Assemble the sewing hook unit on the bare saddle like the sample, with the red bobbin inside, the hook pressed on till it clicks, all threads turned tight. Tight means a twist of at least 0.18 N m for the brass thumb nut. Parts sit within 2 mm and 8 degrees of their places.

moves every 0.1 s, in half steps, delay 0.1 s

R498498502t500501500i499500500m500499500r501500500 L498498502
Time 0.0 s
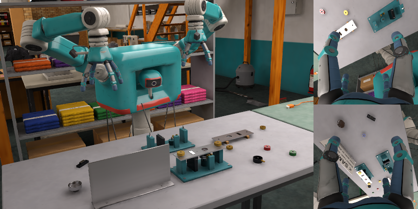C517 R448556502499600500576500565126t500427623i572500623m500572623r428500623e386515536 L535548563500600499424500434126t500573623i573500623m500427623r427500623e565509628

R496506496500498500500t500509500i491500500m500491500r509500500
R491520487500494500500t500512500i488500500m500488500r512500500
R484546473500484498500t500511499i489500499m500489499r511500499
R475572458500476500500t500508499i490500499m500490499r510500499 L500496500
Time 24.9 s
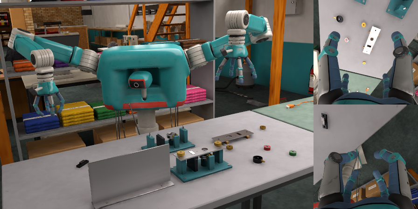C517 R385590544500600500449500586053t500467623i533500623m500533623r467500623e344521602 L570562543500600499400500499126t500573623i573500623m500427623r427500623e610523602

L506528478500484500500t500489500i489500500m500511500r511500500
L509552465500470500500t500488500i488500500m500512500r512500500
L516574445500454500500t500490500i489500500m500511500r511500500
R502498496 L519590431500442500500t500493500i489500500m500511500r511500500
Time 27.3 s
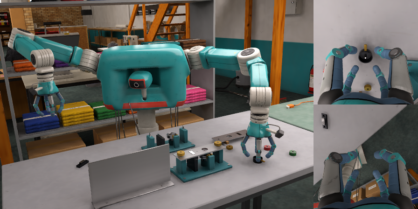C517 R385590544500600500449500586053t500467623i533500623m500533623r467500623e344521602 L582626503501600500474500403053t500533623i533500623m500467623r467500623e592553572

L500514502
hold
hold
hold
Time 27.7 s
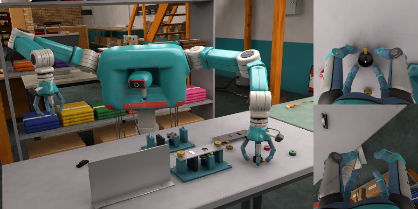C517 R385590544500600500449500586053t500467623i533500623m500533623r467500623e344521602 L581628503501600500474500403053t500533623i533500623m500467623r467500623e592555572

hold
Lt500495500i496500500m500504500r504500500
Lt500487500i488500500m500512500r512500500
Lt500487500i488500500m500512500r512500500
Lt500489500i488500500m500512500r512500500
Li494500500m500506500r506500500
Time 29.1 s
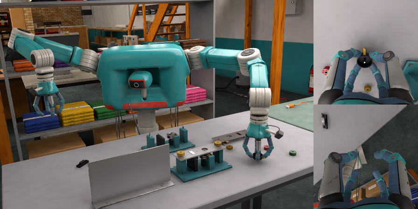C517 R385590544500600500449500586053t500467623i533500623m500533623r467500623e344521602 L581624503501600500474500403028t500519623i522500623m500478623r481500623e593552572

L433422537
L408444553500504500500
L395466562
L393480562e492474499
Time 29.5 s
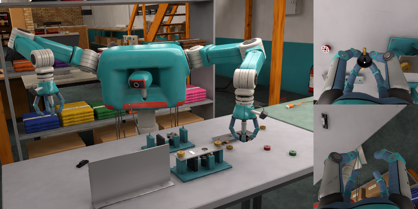C517 R385590544500600500449500586053t500467623i533500623m500533623r467500623e344521602 L567609510501600499472500404028t500519623i522500623m500478623r481500623e596542576

L389486563502502502500e483474493
L387486563502504502500
L389486563
L389486563500502500500i482499492m501518492r515499493
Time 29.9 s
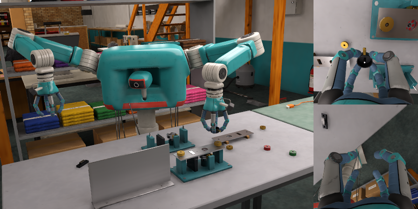C517 R385590544500600500449500586053t500467623i533500623m500533623r467500623e344521602 L543606524500600500470500404028t500519623i522500623m500478623r481500623e592536575

L389486561500504500500i482499492m501518492r515499493
L391492562i482499492m501518492r515499493
L399510558i482499492m501519492r515499493
L412526549500502502500i482499492m502519492r515499493
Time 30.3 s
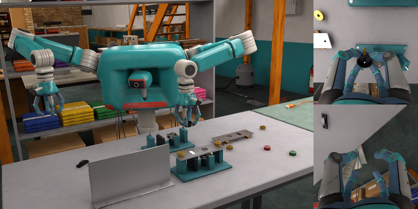C517 R385590544500600500449500586053t500467623i533500623m500533623r467500623e344521602 L519604538501600500468500405028t500519623i522500623m500478623r481500623e582534569

L445536530i482499492m502518492r515499493e458514479
L481538515i481499492m502518492r515499493
L498522504500500500500i481499492m502519492r515499493
L500506502t500489495i482499492m502519492r515499493
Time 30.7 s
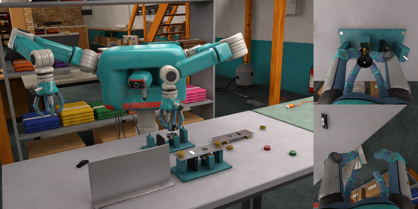C517 R385590544500600500449500586053t500467623i533500623m500533623r467500623e344521602 L507612545500600500468500405028t500519623i522500623m500478623r481500623e573537564

Li482499492m502519492r515499493
Li482499492m502519492r515499493
Li482499492m502519492r515499493
L500502500i482498492m502519492r515498493
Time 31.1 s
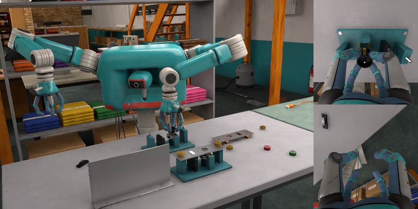C517 R385590544500600500449500586053t500467623i533500623m500533623r467500623e344521602 L506612545500600500468500405028t500519623i522500623m500478623r481500623e572537564

L498506498500498500500i482498491m502519491r515498493
L498508500i482498491m502519491r515498493
L500508502i482498492m503519491r515498493
L502506502i482498492m503519491r514498493
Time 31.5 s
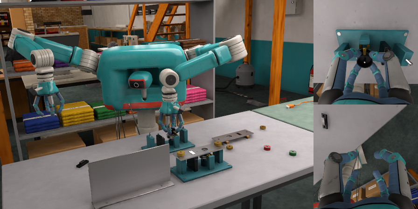C517 R385590544500600500449500586053t500467623i533500623m500533623r467500623e344521602 L506614544500600500468500405028t500519623i522500623m500478623r481500623e572538563

L500504502i482498492m503519491r514498493
L500502502i482498492m503519491r514498493
L500502502i482498492m503519491r514498493
Li482498492m503519491r514498493
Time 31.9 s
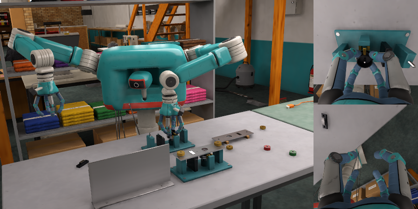C517 R385590544500600500449500586053t500467623i533500623m500533623r467500623e344521602 L506616544500600500468500405028t500519623i522500623m500478623r481500623e572539563

Li482498492m503519491r514498493
Li482498492m503519492r514498494
Li482498492m503519491r514498494
Li482498492m503519491r514498494
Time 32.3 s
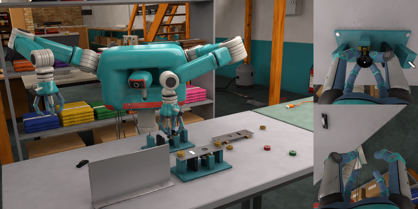C517 R385590544500600500449500586053t500467623i533500623m500533623r467500623e344521602 L506616544500600500468500405028t500519623i522500623m500478623r481500622e572539563

Li482498491m503519491r514498493
Li482498491m503519491r514498493
Li482498491m503519491r514498493
Lt500494498i490499496m502511496r508499497
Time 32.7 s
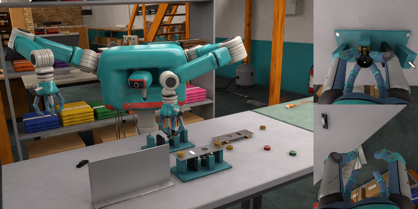C517 R385590544500600500449500586053t500467623i533500623m500533623r467500623e344521602 L506616544500600500468500405028t500519623i522500623m500478623r481500623e572539563

Lt500499500i499500500m500501500r501500500
Lt500501500i501500500m500499500r499500500
Lt500502500i502500500m500497500r498500500
Lt500503500i503500500m500496500r497500500
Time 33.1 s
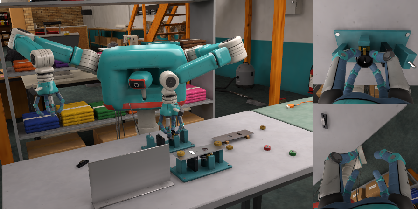C517 R385590544500600500449500586053t500467623i533500623m500533623r467500623e344521602 L506616544500600500468500405030t500521624i523500624m500477624r479500623e572539563

Lt500507500i505500500m500494500r494500500
Lm500496500
Li502500500m500499500
hold
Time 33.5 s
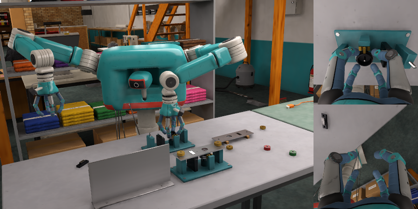C517 R385590544500600500449500586053t500467623i533500623m500533623r467500623e344521602 L506616544500600500468500405042t500527624i528500624m500472623r474500623e572539563

Lr499500500
hold
hold
L502478500t500501500i501500500m500499500r498500500
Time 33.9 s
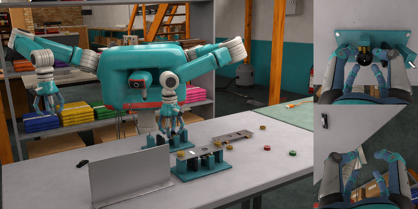C517 R385590544500600500449500586053t500467623i533500623m500533623r467500623e344521602 L506616544500600500468500405043t500528624i528500624m500472623r473500623e572539563

L508458499
L537446495
L571448490
L602470482
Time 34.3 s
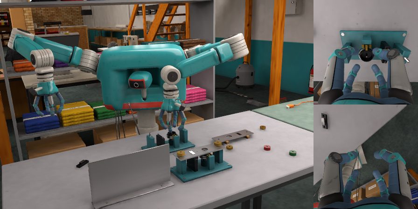C517 R385590544500600500449500586053t500467623i533500623m500533623r467500623e344521602 L509609543500600500468500405044t500529624i529500624m500471624r471500623e575535565

L620498481
L624514480
L624520480
L624522478e562508553
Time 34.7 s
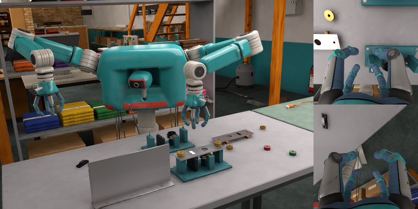C517 R385590544500600500449500586053t500467623i533500623m500533623r467500623e344521602 L534607539500600500468500405044t500529624i529500624m500471624r471500623e593535576

L624520480e554508552
L624518480e544508548
L624520480
L622520478
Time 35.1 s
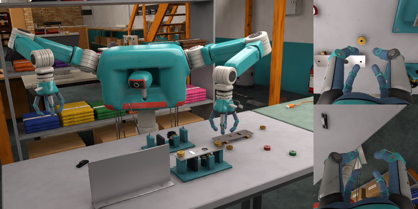C517 R385590544500600500449500586053t500467623i533500623m500533623r467500623e344521602 L561612534500600500468500405044t500529624i529500624m500471624r471500623e606537587

L622520480
L616522481
L604524482
L573526488
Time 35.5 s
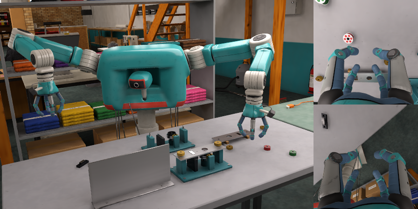C517 R385590544500600500449500586053t500467623i533500623m500533623r467500623e344521602 L588617529500600500468500405044t500529624i529500624m500471624r471500623e611541594

L541526495
L516514499
L504502500
hold
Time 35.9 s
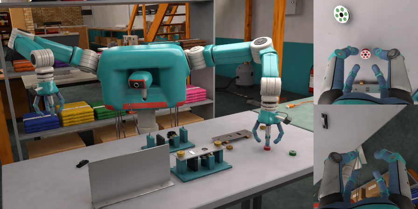C517 R385590544500600500449500586053t500467623i533500623m500533623r467500623e344521602 L599622527500600500468500405044t500529624i529500624m500471624r471500623e612544594

hold
L498506500
L498514500
L500520502
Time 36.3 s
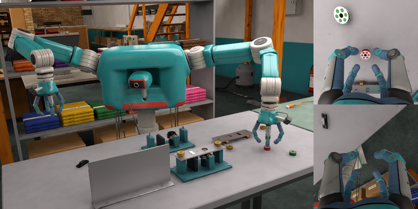C517 R385590544500600500449500586053t500467623i533500623m500533623r467500623e344521602 L599623527500600500468500405044t500529624i529500624m500471624r471500623e612544594

L500522502
L500518502
L500510502
L500504502
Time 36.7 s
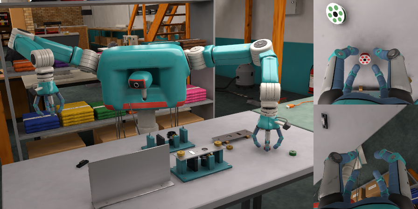C517 R385590544500600500449500586053t500467623i533500623m500533623r467500623e344521602 L598628527500600500468500405044t500529624i529500624m500471624r471500623e612547593

hold
L500498500
hold
Lt500494500i495500500m500505500r504500500
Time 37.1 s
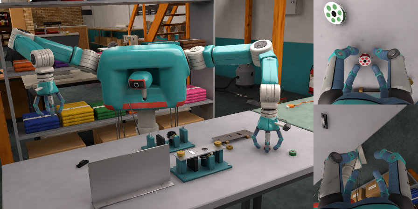C517 R385590544500600500449500586053t500467623i533500623m500533623r467500623e344521602 L598629527500600500468500405044t500529624i529500624m500471624r471500623e612547592

Lt500486500i487500500m500513500r512500500
Lt500486500i487500500m500513500r512500500
Lt500493499m500509499r512500499
Lt500497499i493500499r506500499
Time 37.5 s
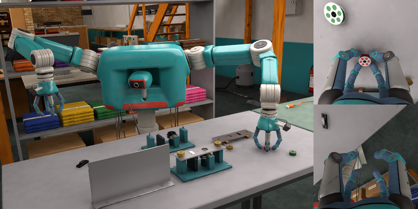C517 R385590544500600500449500586053t500467623i533500623m500533623r467500623e344521602 L598629527500600500468500405024t500518624i520500624m500480624r479500624e612547592

Lt500497499i496500499r501500500
Lt500493498i491500496m500509497r505500498
Lt500490495i486500493m500514494r510500495
L500494502t500488494i484500492m500517492r514500493
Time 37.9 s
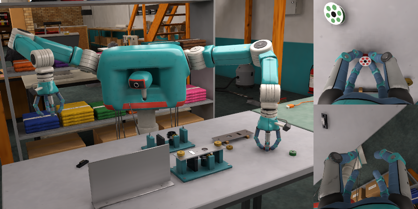C517 R385590544500600500449500586053t500467623i533500623m500533623r467500623e344521602 L598629527500600500468500405022t500516624i518500624m500481624r482500623e612547592

L494480504
L480466504r512500494
L447456510m500516492e496474500
L414454517e491468493
